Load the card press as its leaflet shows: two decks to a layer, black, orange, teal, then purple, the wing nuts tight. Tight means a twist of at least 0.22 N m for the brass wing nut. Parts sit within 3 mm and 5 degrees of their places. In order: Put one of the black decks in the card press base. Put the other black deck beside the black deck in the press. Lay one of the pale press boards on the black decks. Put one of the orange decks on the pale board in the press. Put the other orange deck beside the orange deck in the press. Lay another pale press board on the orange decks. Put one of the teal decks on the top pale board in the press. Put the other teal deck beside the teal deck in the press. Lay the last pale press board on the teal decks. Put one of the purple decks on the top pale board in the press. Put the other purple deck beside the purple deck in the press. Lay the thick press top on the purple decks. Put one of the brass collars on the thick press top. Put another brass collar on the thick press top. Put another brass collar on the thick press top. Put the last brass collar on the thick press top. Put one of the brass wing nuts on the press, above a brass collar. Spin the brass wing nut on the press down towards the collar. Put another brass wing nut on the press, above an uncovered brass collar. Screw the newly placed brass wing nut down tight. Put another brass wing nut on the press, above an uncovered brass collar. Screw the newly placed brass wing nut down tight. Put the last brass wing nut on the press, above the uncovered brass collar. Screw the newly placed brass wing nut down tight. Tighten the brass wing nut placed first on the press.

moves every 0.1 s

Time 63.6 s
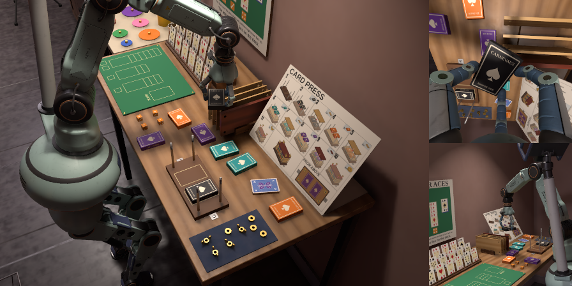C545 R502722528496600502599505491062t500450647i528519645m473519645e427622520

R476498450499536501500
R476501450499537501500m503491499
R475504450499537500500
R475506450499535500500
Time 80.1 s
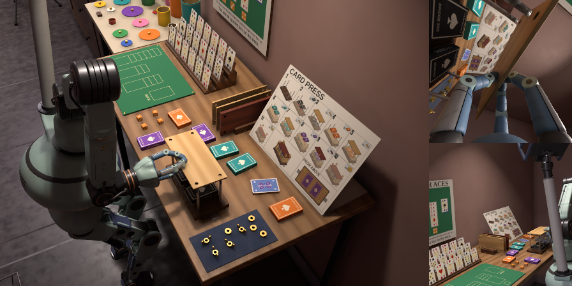C545 R473732469589500545502400496000t500489645i506505644m496505645e428646452

R501511501
R500511501
R500508501t500527482
R500505501500499500500
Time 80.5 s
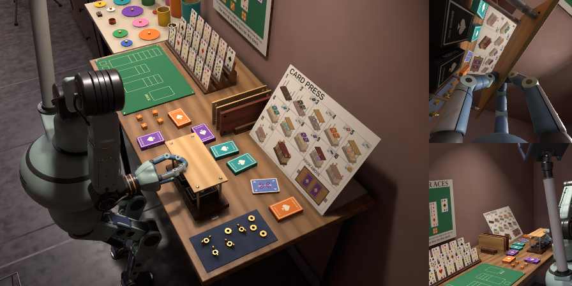C545 R473736469589499545501400496000t500489645i506505644m496505645e430651448

hold
R500501501
hold
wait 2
R500505501
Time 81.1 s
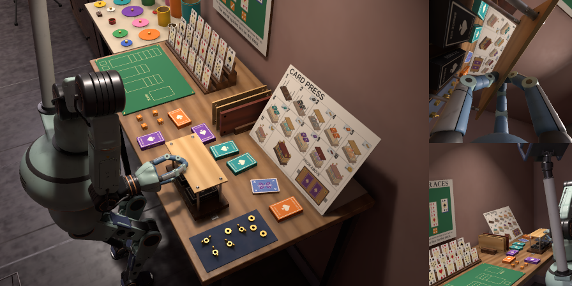C545 R473737469589499546501400496000t500490645i506505644m496505645e430652448

R500511501
R500518501
R499524501
R499527502
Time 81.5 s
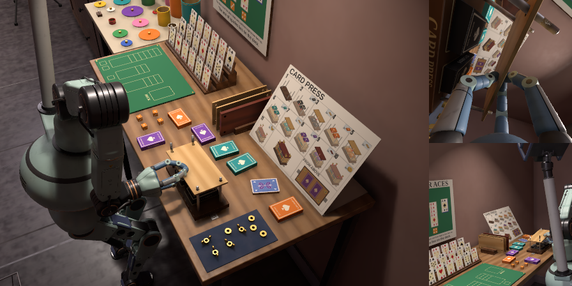C545 R473744468589499546501400496001t500490645i506505644m497506645e433659443

R499527503500500501500
R499523503499500503500
R500519503498500506500
R500512502497500509500
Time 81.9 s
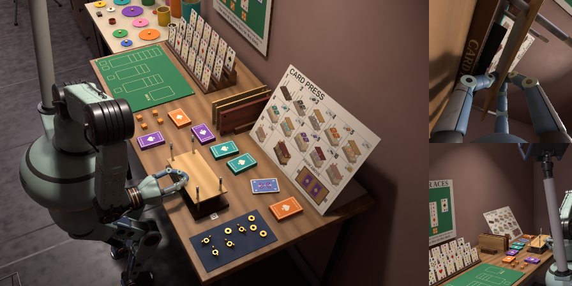C545 R473753469589502545504400497000t500490645i506505644m497506645e435667440

R500506502496500511500
R500503502495500511500
R500504502494500512500i470481471
R501503501494500512500t500527481
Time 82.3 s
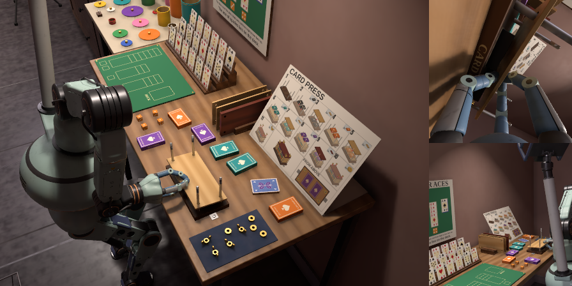C545 R473756469588519544519402504001t500489646i506505645m496506645e434658445

R501503501495500512500
R501503501495500512500
R501503501495500512500
R501503501495500510500
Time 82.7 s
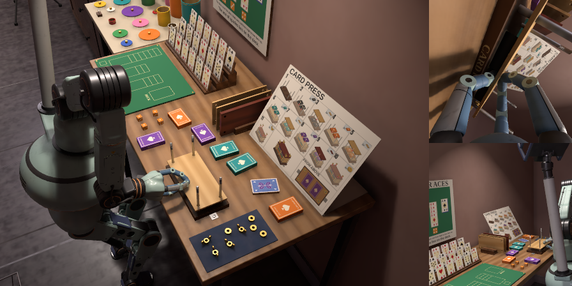C545 R473757469583536543534407511002t500487647i506505644m496506645e433649452

R501502501496500507500t500530479
hold
R501503500
hold
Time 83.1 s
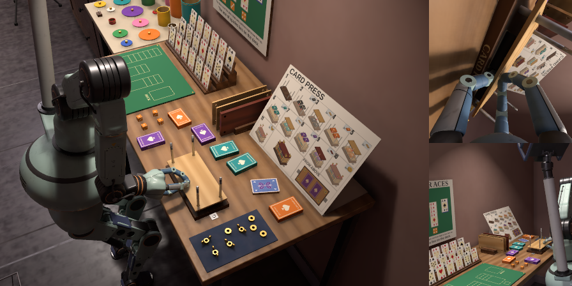C545 R473757469581540542538409514003t500487647i506506644m497506645e433647455

hold
Rt500528481i473482475m527481474
Rt500517490i485489489m514488488
Rt500504497i501498499m497498499
Rt500498499i507502502m491502502
hold
Ri506500502m492500502
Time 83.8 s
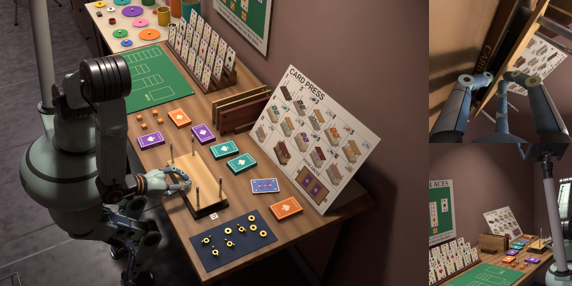C545 R474758469581542542539409514011t500486646i511509646m490510646e433647455

R499501500t500498501i505499502m493499502
R497501499500500501500m494497501
R493501497t500497501i503498501
R489501494m497496500
